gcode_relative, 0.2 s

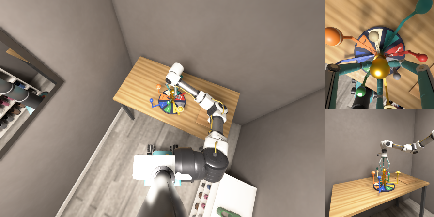R 593 -89 978, 0 0 -100, -34 -94 0, 45, tips 0 -29 199, 25 15 199, -25 15 199. Base. Camera 32 -6 2026, 36 1 -93, 1 -100 0

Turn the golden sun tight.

G91 G1 X0.0 Y0.0 Z0.0 A0.0 B0.0 C5.1 S46.1
M100 (thumb) 0.0 -5.0 1.0
M100 (index) 7.1 4.1 1.6
M100 (middle) -8.1 4.7 1.3
